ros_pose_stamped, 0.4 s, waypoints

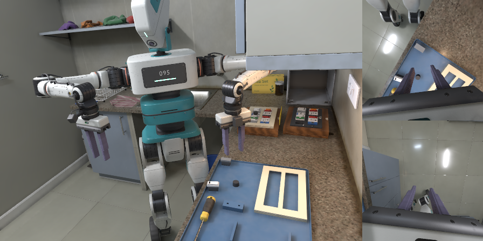R 420 -301 174, 0 0 -100, -61 -79 0, 46. L 447 225 118, -1 0 -100, -19 98 0, 54. Base. Camera 1340 -59 666, -92 8 -39, 14 98 -11
right_pose: {position: {x: 0.4196, y: -0.3012, z: 0.1738}, orientation: {x: -0.947, y: 0.320, z: 0.000, w: 0.000}}
right_gripper: {position: 0.0456}
left_pose: {position: {x: 0.4473, y: 0.2245, z: 0.1178}, orientation: {x: 0.093, y: -0.996, z: 0.000, w: 0.004}}
left_gripper: {position: 0.0538}
base: {forward: 0.0000, left: 0.0000, turn_left: 0.000}

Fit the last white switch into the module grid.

right_pose: {position: {x: 0.4196, y: -0.3013, z: 0.1742}, orientation: {x: -0.947, y: 0.320, z: 0.001, w: 0.001}}
left_pose: {position: {x: 0.5233, y: 0.1185, z: 0.1081}, orientation: {x: -0.155, y: -0.988, z: -0.001, w: 0.000}}
